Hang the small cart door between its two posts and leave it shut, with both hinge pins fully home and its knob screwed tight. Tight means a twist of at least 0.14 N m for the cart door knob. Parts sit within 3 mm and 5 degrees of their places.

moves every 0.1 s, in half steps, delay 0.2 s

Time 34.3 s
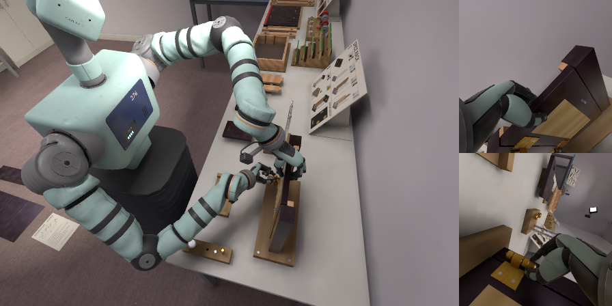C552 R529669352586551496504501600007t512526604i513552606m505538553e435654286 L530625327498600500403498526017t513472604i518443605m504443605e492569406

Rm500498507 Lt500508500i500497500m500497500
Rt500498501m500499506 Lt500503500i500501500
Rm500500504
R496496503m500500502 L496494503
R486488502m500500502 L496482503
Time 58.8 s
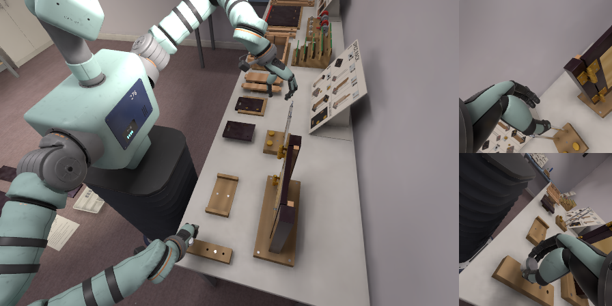C552 R458674299500600500541500591022t513522604i520556605m506557605e390610243 L531608388499600500403500525036t513485605i518437605m504436605e484558465

R498496502
hold
R503492504496496499500 L498498486
R511484506489492494500 L497500458
R518476509484488486500 L499502431
R522470511479484483500 L500502411
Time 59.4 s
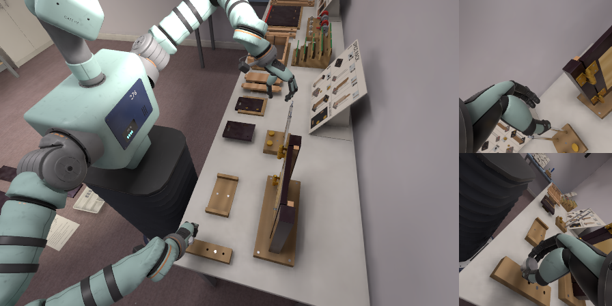C552 R460672300502600496539503592022t513522604i520556605m506557605e392610243 L531608384499600500403499525036t513485605i518437605m504436605e486558461

R526466512477480483500 L498502399
R527466514477480481500 L497504395
R525466516477480481500e535512504 L496504397
R525464516477480481500 L496502399
R525466516477480481500 L498502397
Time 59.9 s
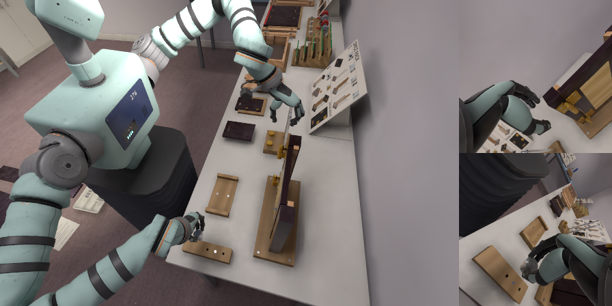C552 R468664302521595477523518596022t513522604i520556605m506557605e400610243 L531610356499600500403499525036t513485605i518437605m504436605e492558435

R525468514475482482500 L498502397
R525468514475482482500 L498512411
R525470516477480481500 L498530436499500496500
R527472516477480481500 L498542464
R527474516475480482500t502517495 L500548490
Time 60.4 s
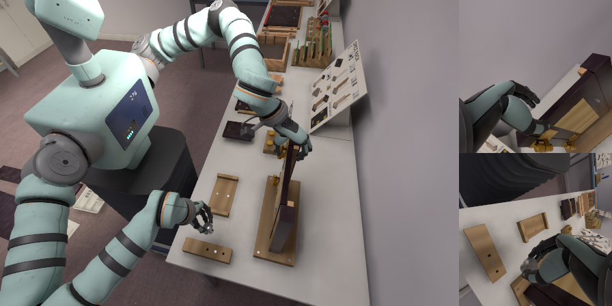C552 R476655305542582462510537592022t513522604i520556605m506557605e411611245 L531614330499600501403499524036t513485605i518437605m504436605e491562409

R527476516475480482500 L500550502
R525478516477480481500 L501548504
R525480514477480481500 L504538501
R526482512475482482500 L512520498
R528484512475482482500 L516506497
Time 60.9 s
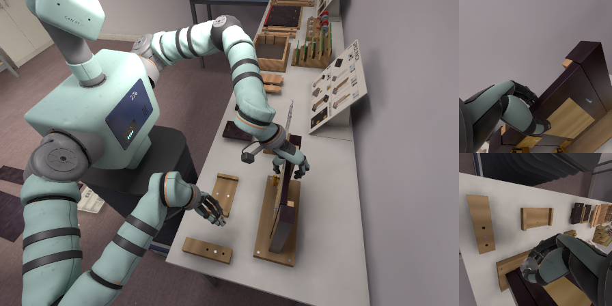C552 R484649308563563455502557582022t514522604i520556605m506557605e421612248 L532627328500600500403500525036t513485605i518437605m504436605e493570407

R528486512477480481500 L514498500
R527488514477480481500 L508498501
R527490514475480482500
R528492512475480482500
R530492511477482481500 Lt501495499
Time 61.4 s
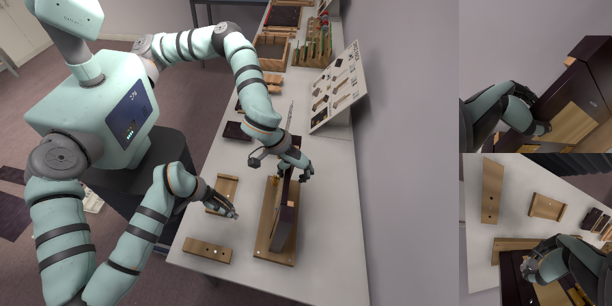C552 R493646311581540456499575567022t514522604i520556605m506557605e428615252 L535629327500600500403500525039t512488605i518437605m504436605e493572405

R530494511477482481500
R528494512475480482500 Lt500494499
R530492511475480484500
R536492508477480483500 L501496504t500493500
R539496504479484485500 Lt501492500
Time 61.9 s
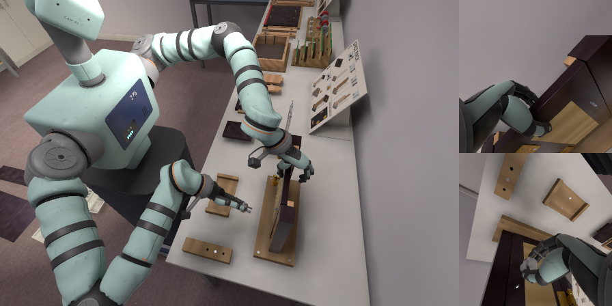C552 R502644314593516466502588547022t514522604i520556605m506557605e432619255 L535629327500600500403500525039t512488604i518437605m504436605e493572405

R540498498486488488500
R536498496491492491500 Lt501491499
R530498495493494495500
R520498497 Lt501491499
Lt501490499
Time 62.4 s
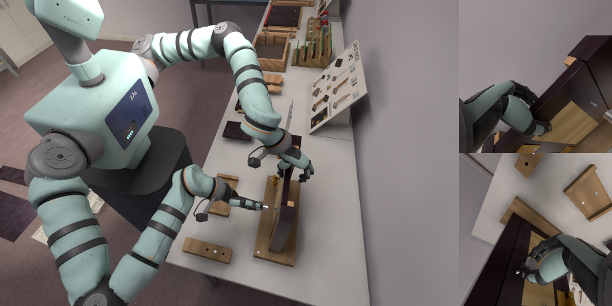C552 R513643313597503475507593536022t514522604i520556605m506557605e434619256 L535629327500600500403500525038t513487605i518437605m504436605e493572405

R500496502500500498500
hold
Lt500489499
R502498502
R504496501
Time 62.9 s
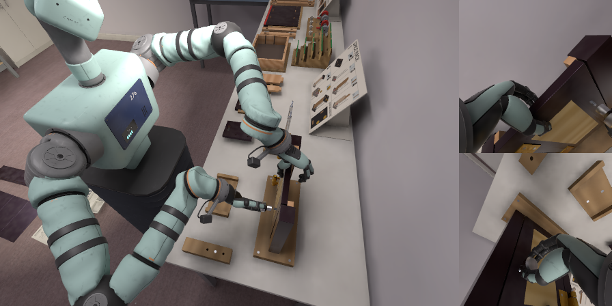C552 R514643313597502475507593536022t514522604i520556605m506557605e434619256 L535628327500600500403500525038t513487605i518437605m504436605e493572405

R508496501 L502498502t501489498
R510498500
R510498500 Lt501488498
R508496501
R506498499
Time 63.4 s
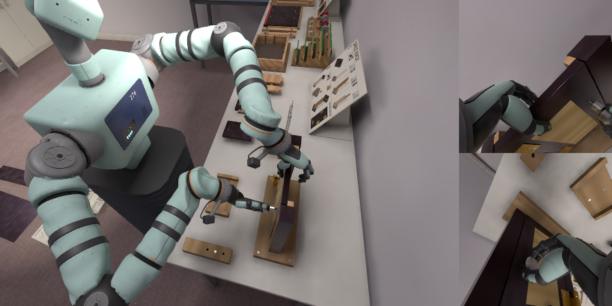C552 R516643312597502475507593536022t514522604i520556605m506557605e434618257 L535629327500600500403500525037t512486605i518437605m504436605e493572405

Lt501488498
R500498502
Lt501487498
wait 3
R502498502
Lt502487498
hold
Lt502486498
hold
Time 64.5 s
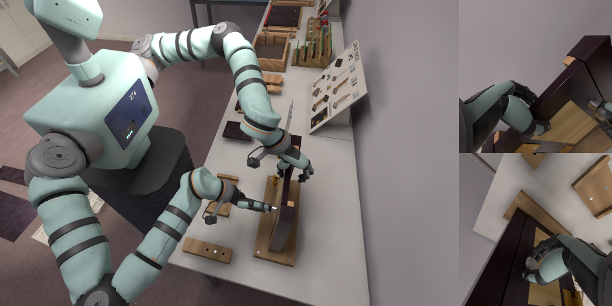C552 R517643312597502475507593536022t514522604i520556605m506556605e435618257 L534629327500600500403500525037t513486604i518437605m504436605e493572405

R502498502506500499500
R502498502543500489500
R502500502582502479500t502513497i499493498m499494498e430550481
R502498502597502476500t501504499i499498499m500498499
R502498502588500478500t500499500i500501500m500501500
R502498502517498493500i500502500m500502500
